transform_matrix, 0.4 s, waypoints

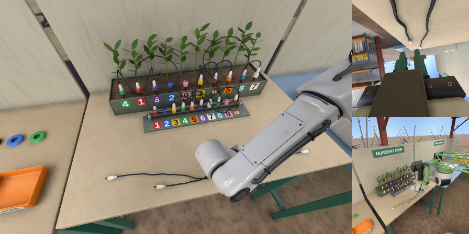R 646 -129 59, -3 -82 -57, 100 -4 0, 19. Base. Head -12 50. Camera 518 179 537, 63 -13 -77, -21 -98 0
matrix: 0.022 0.999 -0.033 0.646 0.574 -0.040 -0.818 -0.129 -0.819 -0.001 -0.574 0.059; gripper: 0.019
base: 0.000 0.000 0.000
head: -0.209 0.872

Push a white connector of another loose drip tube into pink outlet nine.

matrix: 0.018 0.999 -0.026 0.645 0.575 -0.032 -0.817 -0.155 -0.818 -0.001 -0.575 0.049
